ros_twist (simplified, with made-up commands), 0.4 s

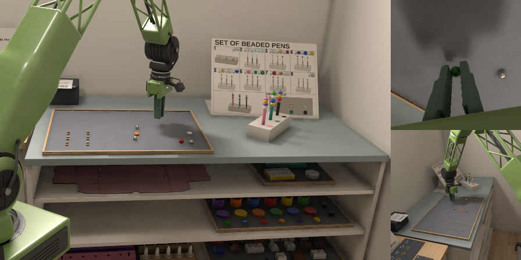R 829 5 33, 0 0 -100, -100 -9 0, 15. Base. Camera -543 -702 579, 86 36 -35, 41 -91 8

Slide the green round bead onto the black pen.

twist: {linear: {x: 0.092, y: -0.129, z: 0.131}, angular: {x: 0.00, y: 0.02, z: -0.02}}
gripper: {position: 0.013}
cmd_vel: {linear: {x: 0.000, y: 0.000}, angular: {z: 0.000}}
